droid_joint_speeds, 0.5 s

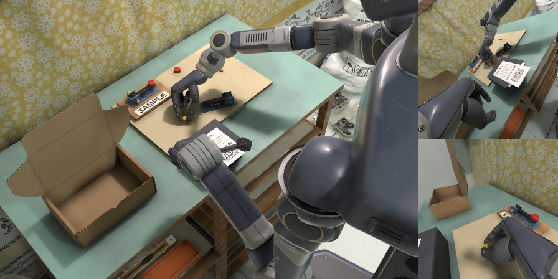R joints 35 59 -86 46 120 -53 -31, 580 -107 32, -32 56 -77, 87 50 0, 1, tips 15 34 125, 16 57 126, 6 44 66, -10 40 59, -21 40 53. L joints 2 9 -11 121 19 -96 -22, 402 90 125, 0 0 -100, -77 63 0, 10, tips 15 -29 124, 15 -65 126, 6 -43 74, -10 -40 66, -21 -39 60. Torso joints 586. Base. Camera -3 617 1056, 36 -52 -77, -84 -54 -3

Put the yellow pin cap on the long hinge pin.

[0.29, 0.34, -0.43, 0.74, -0.47, 0.35, 0.46, 1.00, 0.002, -0.001, 0.000, 0.000, 0.000, 0.000, 0.000, 0.002, -0.004, 0.000, 0.002, -0.002, -0.001, 0.003, -0.004, 0.00, 0.00, 0.00, 0.00, 0.00, 0.00, 0.00, 0.89, 0.000, 0.000, 0.000, 0.000, 0.000, 0.000, 0.000, 0.000, 0.000, 0.000, 0.000, 0.000, 0.000, 0.000, 0.000, -0.001, 0.000, 0.000, 0.000]
